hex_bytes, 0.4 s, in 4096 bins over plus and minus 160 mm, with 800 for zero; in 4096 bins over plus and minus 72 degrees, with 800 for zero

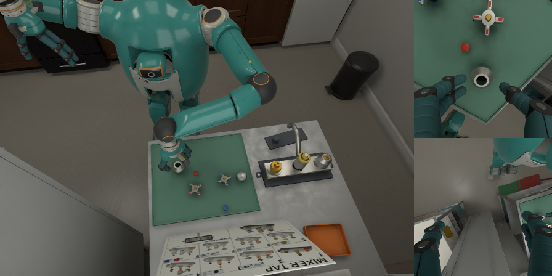R -485 489 572, 0 100 0, 99 0 -13, 126, tips 0 -75 146, 12 74 147, -12 74 147. L -124 800 361, 0 100 1, -76 1 -66, 55, tips 0 37 146, 12 -36 146, -12 -36 146. Base. Camera 877, -1 86 50, 100 1 0

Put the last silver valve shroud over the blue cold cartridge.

8008008008008008000008008008008008008008008008007F97FC8348008008008F8800800800800800800800800800800800800
